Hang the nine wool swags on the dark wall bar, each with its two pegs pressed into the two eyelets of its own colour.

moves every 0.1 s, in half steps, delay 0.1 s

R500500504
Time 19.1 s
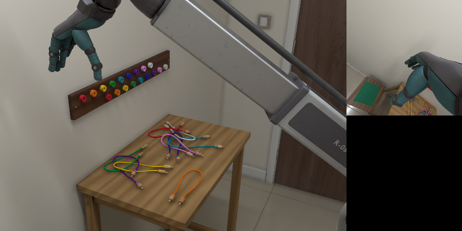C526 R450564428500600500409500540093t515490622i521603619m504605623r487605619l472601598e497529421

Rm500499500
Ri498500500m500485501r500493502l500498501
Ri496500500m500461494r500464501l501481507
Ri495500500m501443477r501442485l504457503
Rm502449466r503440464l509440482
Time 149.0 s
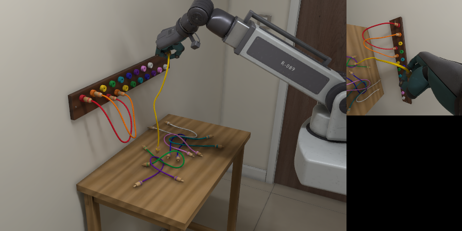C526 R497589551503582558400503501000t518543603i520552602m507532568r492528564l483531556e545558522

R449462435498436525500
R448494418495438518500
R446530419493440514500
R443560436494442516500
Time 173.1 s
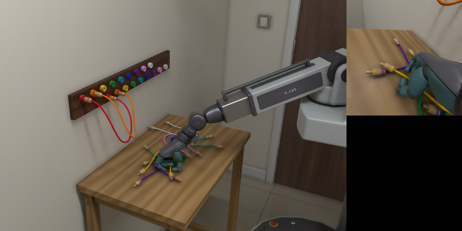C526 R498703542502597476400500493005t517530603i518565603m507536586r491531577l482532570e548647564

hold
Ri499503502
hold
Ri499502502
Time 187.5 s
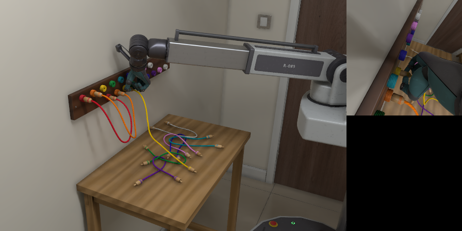C526 R457636584452587493549534581000t514538602i519561603m507533570r492529564l483531556e496588566

hold
R502500504t504516490i503482489
Rt499500500i499500500r500500501
R501500502t500499500i500501500r500501500
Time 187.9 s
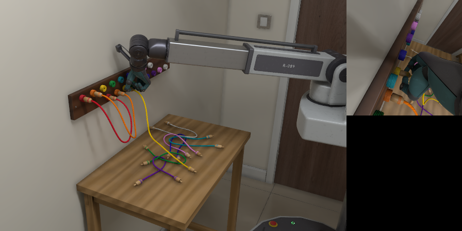C526 R458636584452587492548533581000t514538603i519561603m507533570r492529564l483531556e496588566

R503498501r500500499
R517486494500496500500t500499499i500500499r500500499
R534472489500488500500t500499499i500500499
R548466485500472500500t500495499i499504500m500500501r500500501l500500501
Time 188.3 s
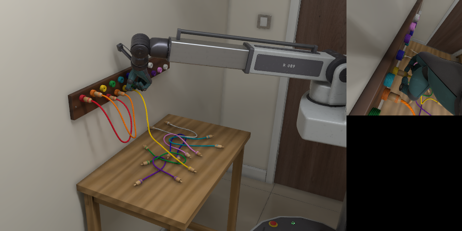C526 R460634583452588492547533582000t514536603i519564603m507533570r492529564l483531556e497587566

R553470487498456501500t502490502i499507501m500501508r499500506l500500502
R556480488498446501500i499505502m500502509r499501506l500500509
R555490491500444500500t502495501m499502509l500499508
R556498493500444500500t502498500m499502508r500502507l500501509
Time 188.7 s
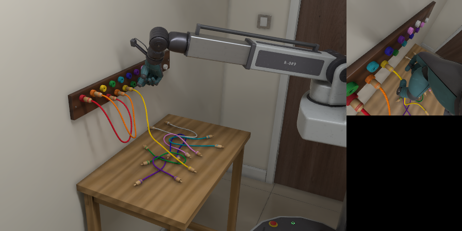C526 R473629578458587474513534593010t516527604i518569605m507534579r492530571l483531563e518582568

R556504493499446498500m499502507r500501506
R558512494499456498500m500501503l500502505
R555516495500468500500m500501503r500500502
R534512498498482501500l500501502
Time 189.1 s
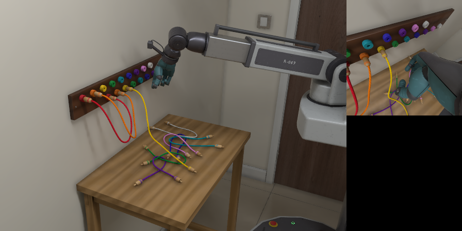C526 R484630576468588463485533593012t517526604i518569605m506536584r492531577l482532569e530583571

R512504501
hold
Rl500500501
B500501500
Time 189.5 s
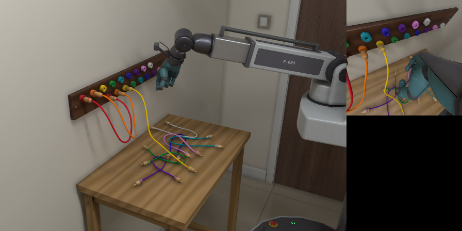C526 R487631576470587461480534592012t517526604i518569605m506536586r492531578l482532570e535585572

B501509500
B501523500
B502537500
B503545500
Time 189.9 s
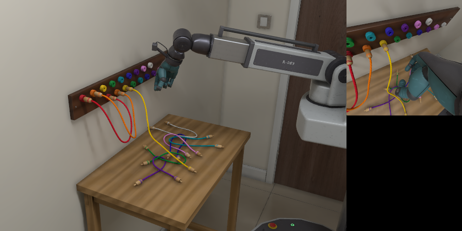C526 R483631569470587461480534592012t517526604i518569605m506536586r492531578l482532570e532585565

B503545500
B502538500
B501524500
hold
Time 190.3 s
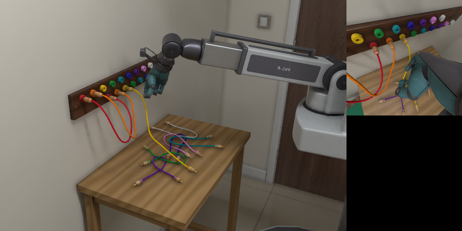C526 R475631554470587462480534592012t517526604i518569605m506536586r492531578l482532570e525584551

hold
hold
hold
hold
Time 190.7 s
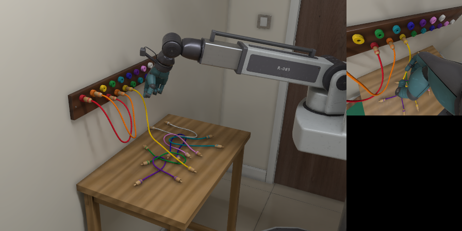C526 R476631555470587461480534592012t517526604i518569605m506536586r492531578l482532570e525584551

hold
hold
R512516503501486502500
R525536502503472501500
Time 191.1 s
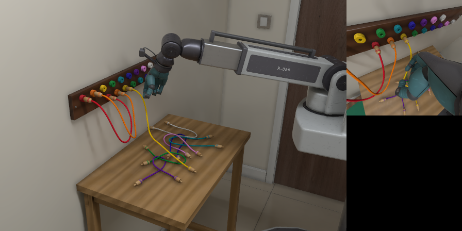C526 R477632554471587461477534591012t517526604i518569605m506536586r492531578l482532570e526586551

R535548504503460503500
R537552503504452505500
R537552503504446505500
R537550503504444505500
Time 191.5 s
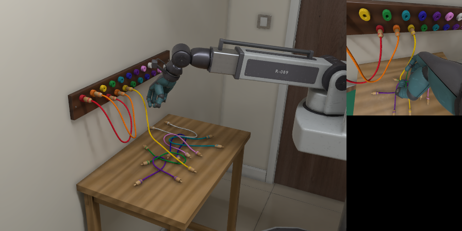C526 R484642554481588456452530582012t517526604i518569605m506536586r492531578l482532570e533593555

R534548502504442505500
R532546503503442507500
R529544502503444507500
R529544502502444505500
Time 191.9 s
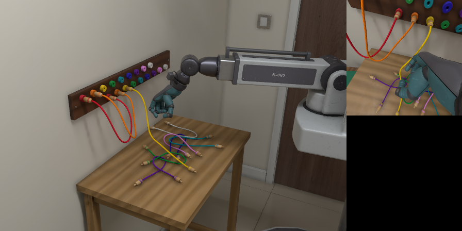C526 R492653554497589454418524552012t517526604i518569605m506536586r492531578l482532570e543604564

R529544502501442506500
R528544503499442507500
R528544503499442507500
R529544500499442507500
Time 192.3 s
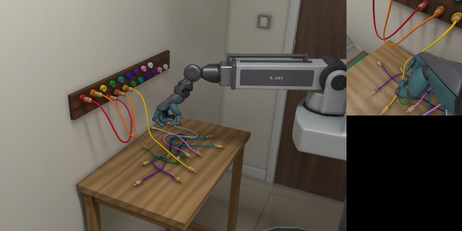C526 R498661554510589456404520519012t517526604i518569605m506536586r492531578l482532570e545611570

R529544500499442507500
R529544500499442507500
R529546500496442506500
R530548500496442506500
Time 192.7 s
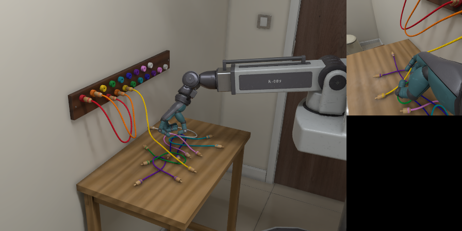C526 R505672553524590463405514473012t517526604i518569605m506536586r492531578l482532570e544622579

R530550498495444504500
R531552497495444504500
R531554497495446504500
R531554495495452502500
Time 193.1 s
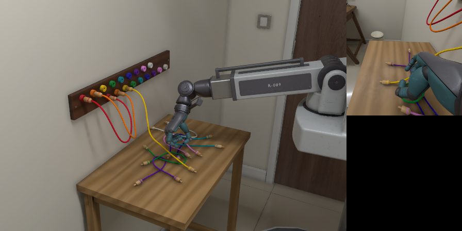C526 R511682553532590471420510441012t517526604i518569605m506536586r492531578l482532570e540629582

R528552494496464502500
R522544495496474502500
R512526497
R504510500499496498500
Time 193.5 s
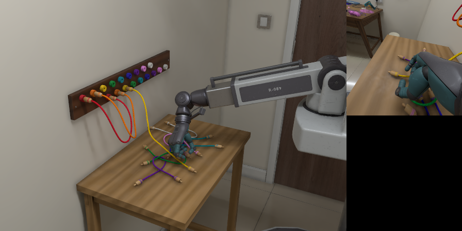C526 R517692551537590477436506423012t517526604i518569605m506536586r492531578l482532570e537639582

hold
hold
R503510483501496502500t500502500i500498500
R509524465502494504500
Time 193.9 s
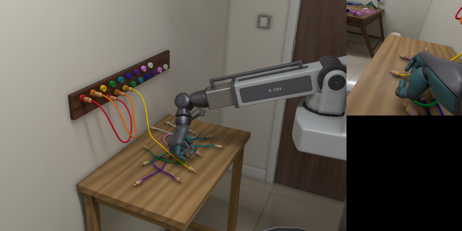C526 R517692551538590477437507423012t517526604i518569605m506536586r492531578l482532570e537640582

R511536462502492504500t501507498i501493497m500499498r500500497l501500498
R509540472501492502500t500501500i500499500m500500501r499500500l500500501
R504536485t501505499i501495498m500500499r500500498l501500499
R502528495t500498501i500500501m500501502r500500501l500500502
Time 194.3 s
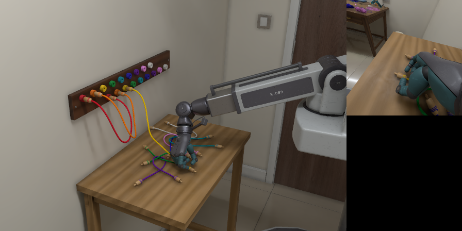C526 R519700544538591480441507419005t518530603i518565604m506536586r491531577l482532570e538646576

R500518500t500502501i500496500m500501501
R499508503t500502501i500496501
R499504503t500503500i500496500
Rt500503500i501496500
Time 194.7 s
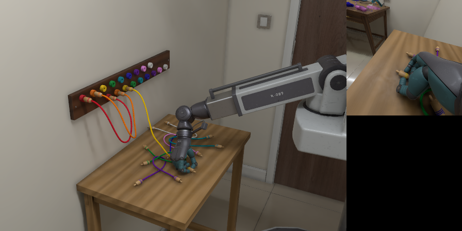C526 R519703543537591480441506419001t518532604i519561604m506536587r491531578l482532571e538649575

R501504502t500505497i501496498m500499499r500500498l501500499
Rt501511495i502491495m500498496r500499496l501500497
Rt501516492i502487492l502499496
Rm500498496r500499496l502499496
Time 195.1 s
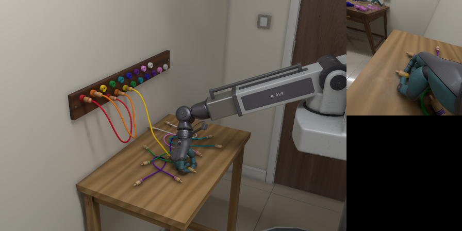C526 R519703543537591480441507419000t518534604i520559603m506535584r492530576l482531568e538649575

R499502503i501487492m500498496r500499496l502500496
Ri501487492m500498496r500499496l501499496
Rt502514492m501499496r500499496l501499496
R499500503t502517490i502484489m501499496r500499496l501499496
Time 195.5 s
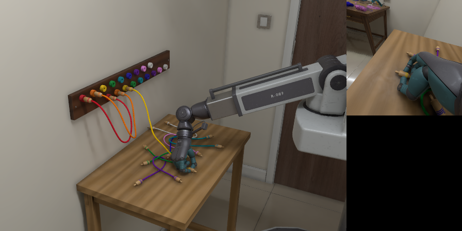C526 R520703543537591480441507419000t517535604i520559603m506533580r492529572l483530563e538649575

R495478502502504499500t504526481i506477481m500499496r500499496
R488452503502510499500t504528478i506475478m500499496r500499496
R479430503502526499500t504525481i506477481m500499496r500499496l500501498
R473424503501544497500t503522486i504480486m500499496r500500496l500500498
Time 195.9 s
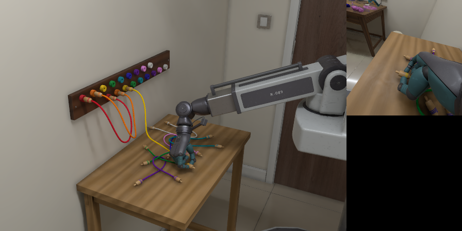C526 R517695543536591478434508425000t517535604i519559603m507531574r492528568l484530559e539641575

R467426504502556495500t503522485m500500497r500500496l500501498
R462432504502560495500t504524482i505478482
R461436502502560495500t505527478i506476478m500501498r500500497
R464440503500560496500t506529476i507474476r500501498
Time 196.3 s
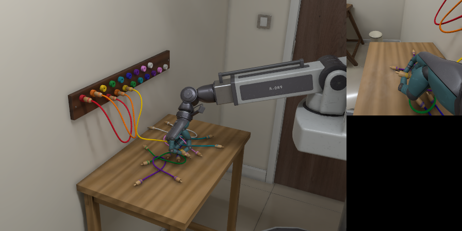C526 R509680543528590466410512458000t516535605i519558603m507532571r492528565l483531556e544628572

R464444503500562496500m500501499
R462448504500562496500
R461450502500562496500
R463450501498562496500
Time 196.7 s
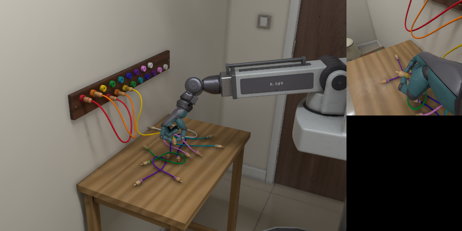C526 R502670543516589458401516496000t516536605i519559603m507532570r492529564l483531556e547621568

R464452503498562496500
R461454502498562496500
R460456503497562497500
R460456503496562495500
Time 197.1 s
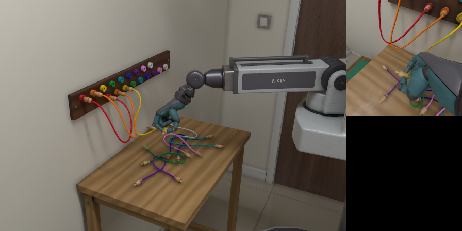C526 R494660543499588453410519538000t516536605i519559603m507532570r492529564l483531556e547612560

R461456502496562495500
R460456503497562497500
R458458504495562498500
R458456504495562498500
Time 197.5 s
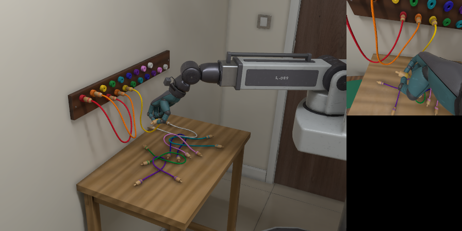C526 R485650543480587455436523573000t516536605i519559603m507532570r492529564l483531556e542604551

R456456504495562498500
R454456505494562501500
R451458504494562501500
R450458505494562501500
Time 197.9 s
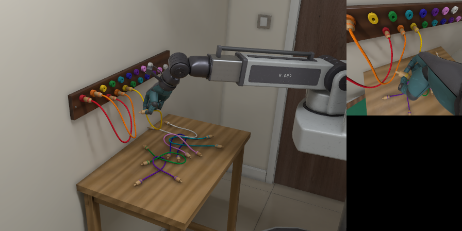C526 R475641544463586464474527593000t516536605i519559603m507532570r492529564l483531556e531596542

R443456506494560501500
R442456508495558502500
R439458510495556502500
R438460513495554502500
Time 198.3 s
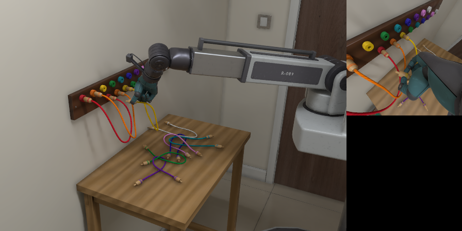C526 R464632545450584480515531594000t516536605i519559603m507532570r492529564l483531556e515588535

R438468514496546502500
R446476516498534501500
R456484515499518503500
R467490515
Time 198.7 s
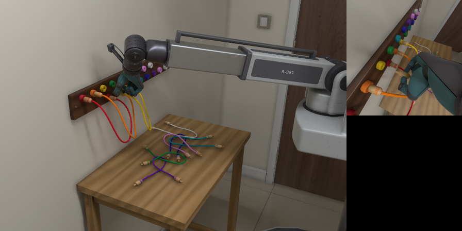C526 R451625548445583494541533585000t516536605i519559603m507532570r492529564l483531556e496581531

R483496510
R494498505500500500500t505526479i506476480r499500498
R499500503t504522484i505479485m500499498r500499497l500500498
Rt504518487i504483488
Rt503515490i503485491m500500499r500500498l500500499
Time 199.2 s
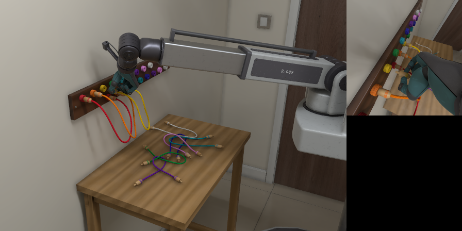C526 R448625550445583495542534584000t516536605i519559604m507532569r492528563l483531555e491580532

Rl501500501
hold
hold
R491498509495506494500i503485490m500501501r499501500l500500502
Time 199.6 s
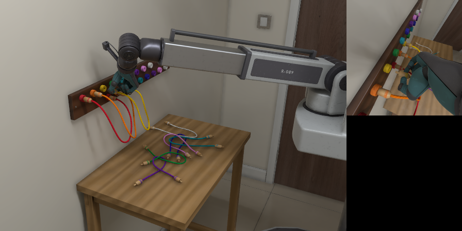C526 R448625550444583495542534584000t517535605i519559604m507532568r492528562l483531554e491580532

R482496514492510486500
R480496513492508488500
R486498508
R490500507
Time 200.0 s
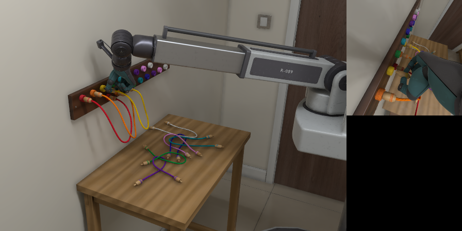C526 R445624551450586494548534581000t517535605i519559604m507533570r492529563l483531556e484578535

R493500508
R492500506
R492500506t503517490i504484489
Rt504520487i505481486
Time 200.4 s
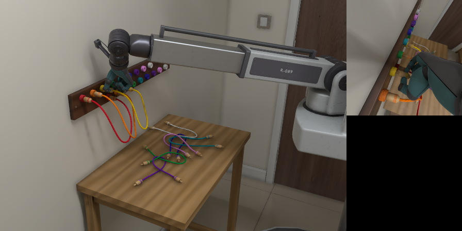C526 R444624552450586493548534581000t516535605i519559604m507533570r492529563l483531556e483578535

Rt505522485i505479484
Rt506525482i506477481
Rt506527479i506476478
Rt507531475i508473474
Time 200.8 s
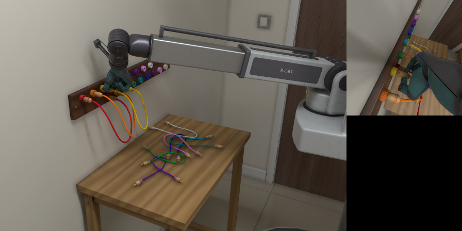C526 R444624552450586494548534581000t516535604i519558604m507533570r492529563l483531556e482578535

R494498505t507531473i507473473
R492498506
R492502506t508531473
R492506506
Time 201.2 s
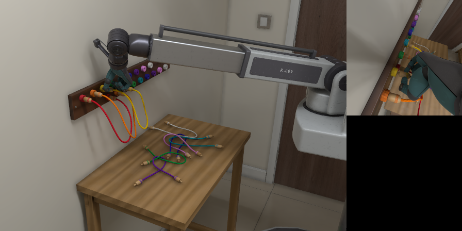C526 R443624552450586494548534581000t514536604i519559603m507533570r492529563l483531556e482578536

R490504507
R484502509
R483500510
R481500511
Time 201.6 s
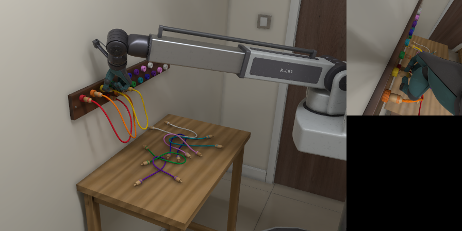C526 R442624553450586494548534581000t513538603i519560602m507533570r492529563l483531556e480578536

R479502512
R477504512
hold
hold
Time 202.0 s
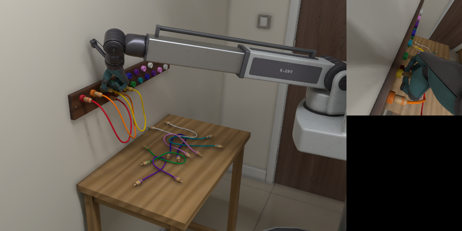C526 R440624554450586494548534581000t513538603i519560602m507533570r492529563l483531556e478578537

hold
hold
hold
hold
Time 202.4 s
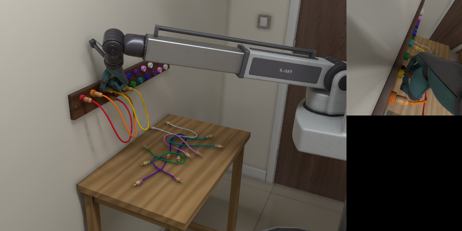C526 R439624554450586494548534581000t513538603i519560602m507533570r492529563l483531556e478578537

hold
hold
hold
hold
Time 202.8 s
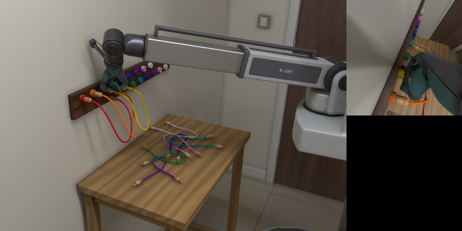C526 R439624554450586494548534581000t513538603i519560602m507533570r492529563l483531556e478578537

hold
R496494500501498502500t506518484i507475478l501500501
R495494498t506518483
Rt501492505i499503503m499504517r499502515l500501515
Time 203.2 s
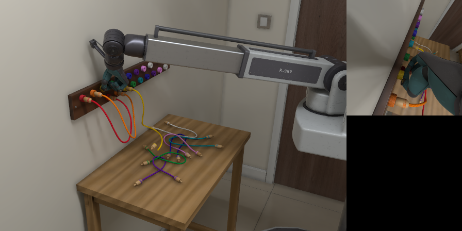C526 R440625555450586494548534581000t517548599i520556601m507533570r492529563l483531556e479579538

Rt501495505i499503503
Rt502502499i501492497m499503512r500502509l500501510
Rt504516487i505480485m500500499r500500498l500501500
Rt506524475i508473472m500498496l501499496
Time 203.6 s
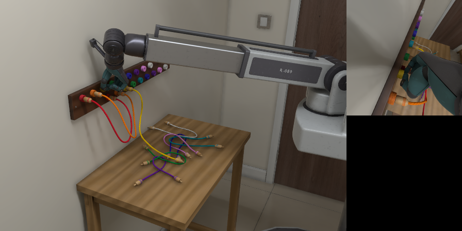C526 R439624554449586494548534581000t517545602i519559604m506536585r491531578l482531569e478578537

Rt506522478m500498496r500499496
Ri507474474m500498496r500499496l502500496
Rm500498496r500499496l502500496
Rt500493504i499501501m500501505r500501505l499502507
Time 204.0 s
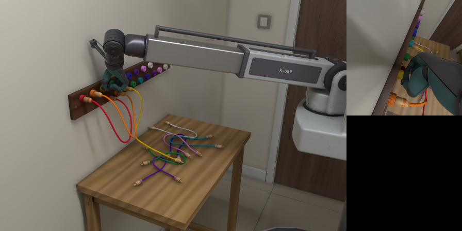C526 R440625555449586494548534581000t517548600i519557602m506535581r491530573l483531563e479579537

Rt501494504i500500501
Rt502505496i502488493m500501503r500501502l499501505
Rt505518484i506477481m500499496r500499496l501500497
Rt506524476i507473472m500498496
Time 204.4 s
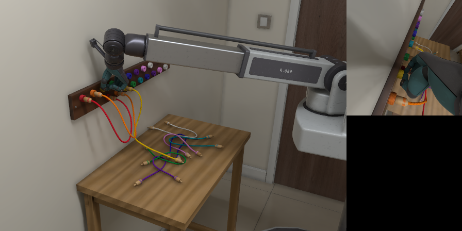C526 R440624554450586494548534581000t518547600i520558604m506536585r491531577l482532569e479578537

Rt505522478m500498496r500499496l502500496
Rt506523478i507474473m500498496r500499496l501500496
Rr500499496
Rm500499496r500499496l501499496
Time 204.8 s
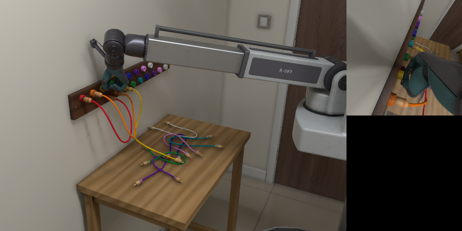C526 R440625555449586494548534581000t517548600i519557603m506535582r492529573l483532564e479578537

Rt507522477m501499496r500499496l501500496
Rm501499496r500499496
Rm500499496r500499496l500500497
Rm500499496r500500496
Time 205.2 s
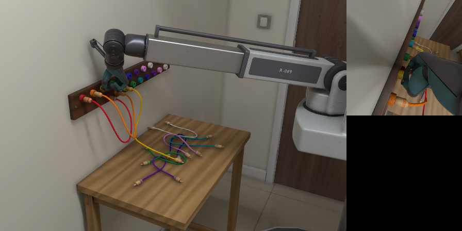C526 R440624555449586494548534581000t517549600i519557603m507534578r492528568l484531558e479578537

Rm500499496
Rt506520480i507475476r500501499l500500501
R493498499t504508493i504485489m500501503r500501504l500501504
R491498500t500489503i499503500m500500508r500501506l500501510
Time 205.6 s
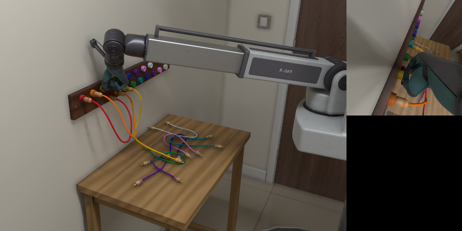C526 R440624555449586494548534581000t517549600i519557603m507533574r492528566l483531557e479578537

Rt500479504i498512502m500501507r499503511l499500508
R501490497500498500500t499479504i498512502r499502508
R518480492500492500500t501481504i498511502m499501503r499502505l499500502
R536472486500480500500t502489501i499504501m499501503r500501502l500501505
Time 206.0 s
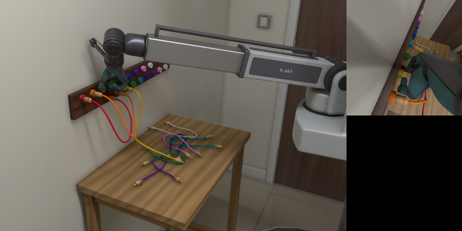C526 R440623554449586493547534581006t516530604i518568605m507534581r491531577l482531565e479578537

R546474481500462500500t502497500l500501505
R549482482499448498500t500501499i500499500m500501503
R547492483499442498500t500503500m500501503
R545500482500442500500
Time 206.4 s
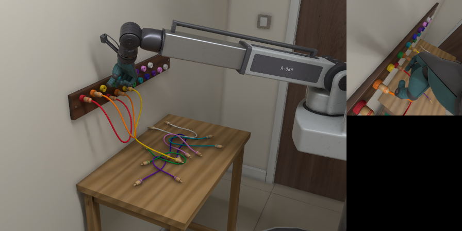C526 R449619549454586479522534592013t517525604i517570605m506535585r491532578l482532570e492574537

R545508482500444500500t500501500m500501502
R547512483500448500500
R549520482498456501500
R541518484497470499500
